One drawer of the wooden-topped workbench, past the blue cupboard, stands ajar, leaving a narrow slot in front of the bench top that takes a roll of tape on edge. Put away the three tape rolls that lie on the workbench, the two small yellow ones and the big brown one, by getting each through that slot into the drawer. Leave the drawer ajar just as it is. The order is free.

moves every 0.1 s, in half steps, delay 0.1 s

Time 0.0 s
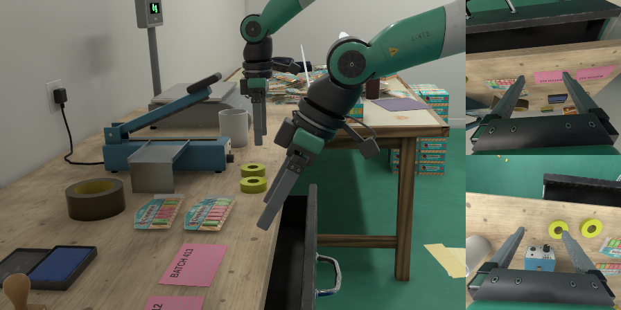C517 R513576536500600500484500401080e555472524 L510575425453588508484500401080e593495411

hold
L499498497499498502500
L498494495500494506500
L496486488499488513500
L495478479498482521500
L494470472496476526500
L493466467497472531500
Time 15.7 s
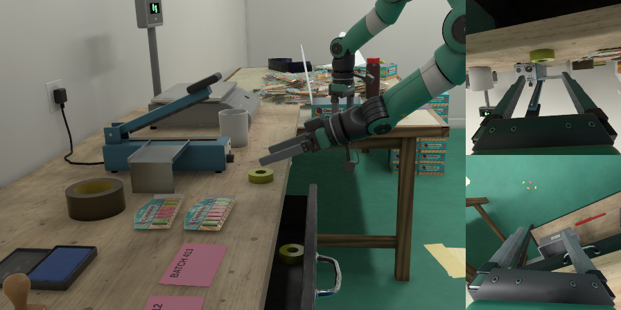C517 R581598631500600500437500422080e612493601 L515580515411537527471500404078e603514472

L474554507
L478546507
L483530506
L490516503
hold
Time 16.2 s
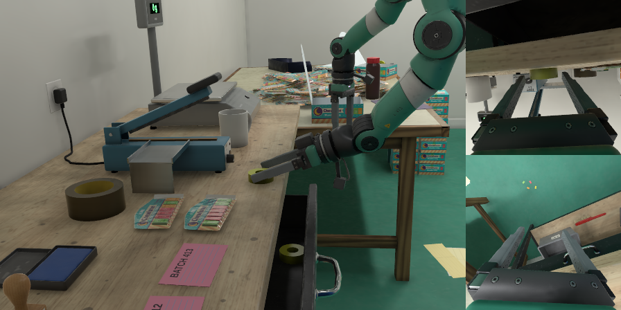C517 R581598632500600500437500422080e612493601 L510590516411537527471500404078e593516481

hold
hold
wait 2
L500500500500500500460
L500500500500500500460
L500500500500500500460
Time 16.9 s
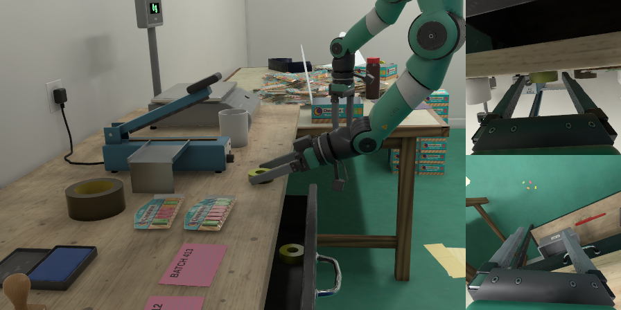C517 R581598632500600500437500422080e612493601 L509591516411538527471500404078e592516481

L500500500500500500460
L500500500500500500490
L500500500500500500490
L502496501500500500490
L506486502500502500500
L511468498503502499500
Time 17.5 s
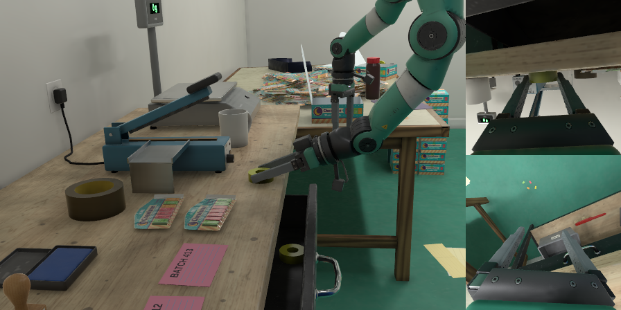C517 R581598632500600500437500422080e612493601 L509590516411538527471500404055e592516481

L520448493505502498500
L529436479508500490500
L539432466510500485500
L538438468511500483500
L529458475508500486500
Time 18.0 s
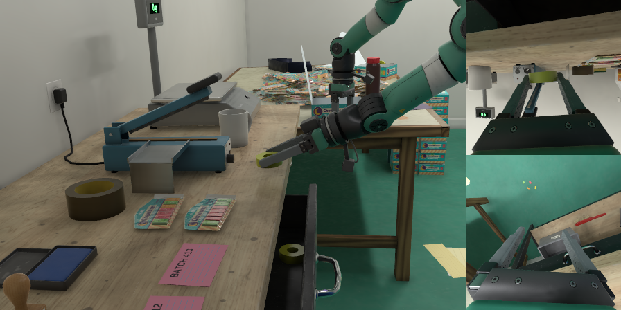C517 R581598631500600500437500422080e612493601 L515579512415543529471507405055e607513474

L519482479502498488500
L512496479500496489500
L512500479498494489500e521494508
L512498479498494489500e519494507
L513498482499494487500e519494507
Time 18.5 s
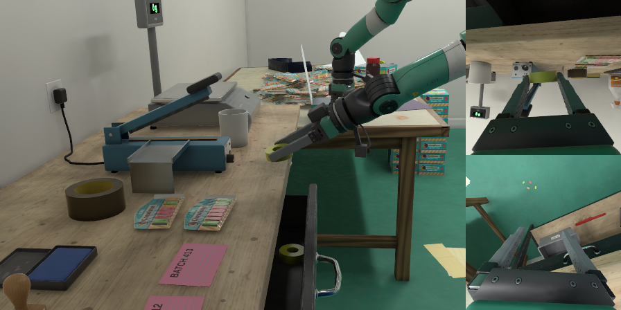C517 R581598632500600500437500422080e612493601 L519576507418550528474511404055e618510475

L517506472495492481500e519494512
L526518461490490470500e517494517
L532532450484488464500e512496518
L533540446482486463500
L531542448481486465500
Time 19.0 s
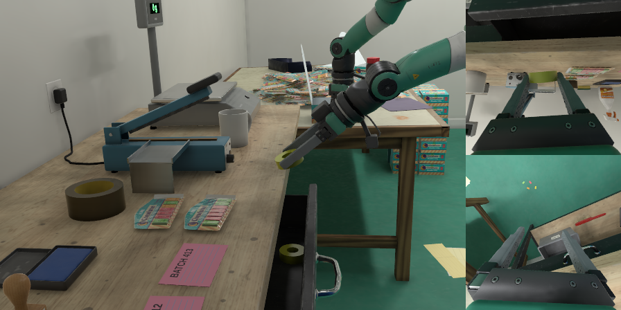C517 R581598632500600500437500422080e611493601 L524579500428566520482509402055e622508479

L528540451482486469500
L521532461484490475500
L514522473488494482500
L508512486
L504504495497498497500
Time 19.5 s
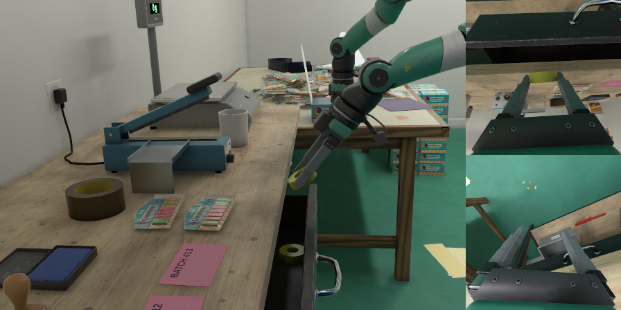C517 R581598632500600500437500422080e612493601 L529586491441581506491500400055e620509480

hold
hold
L500500500
hold
B503494496
B510481487
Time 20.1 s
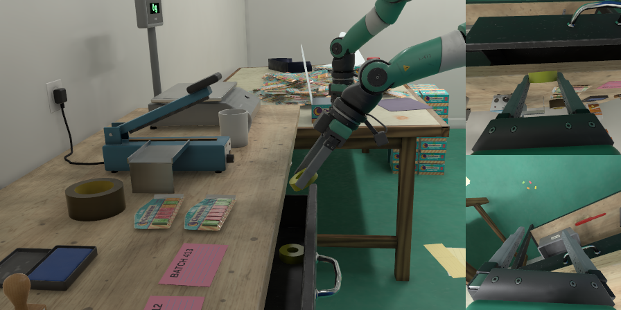C517 R581598632500600500437500422080e611493601 L530586491442581505491500400055e620509480

B516468478
B519462473
B517466477
B510480486
hold
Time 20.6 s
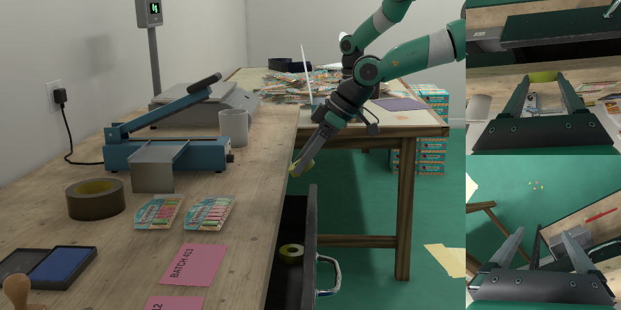C517 R593598651500600500431500427080e620493616 L532587514442581509484500401055e620509494

hold
hold
hold
hold
hold
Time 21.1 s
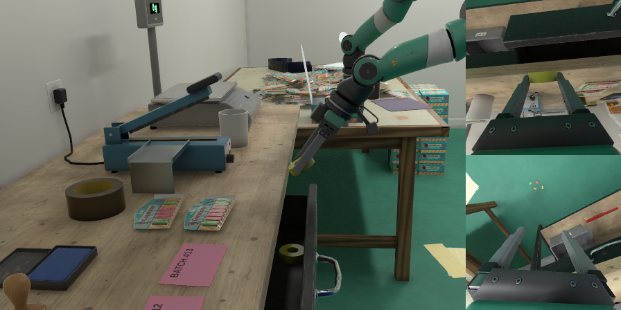C517 R593598650500600500431500427080e621493618 L532586514442581509484500401055e621509496

hold
L506516500500500496500
L511532498498500489500
L518554498496500481500
L516564498496500477500
L503564499498500478500
